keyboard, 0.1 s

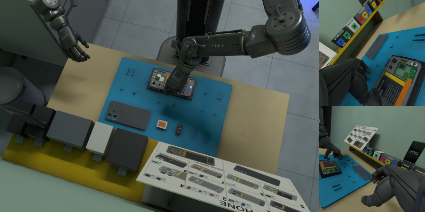R -294 926 531, 48 87 -15, 16 -25 -95, 43, tips 13 11 105, 18 67 105, 3 67 105, -10 67 102, -23 69 92. L 20 1013 421, 1 100 -2, 62 1 79, 27, tips 13 -12 91, 14 -67 92, 5 -37 61, -8 -34 55, -18 -33 48. Base. Camera 1068, -3 95 33, 100 3 0

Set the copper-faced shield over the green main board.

R> x1 L> a4 s13 e7
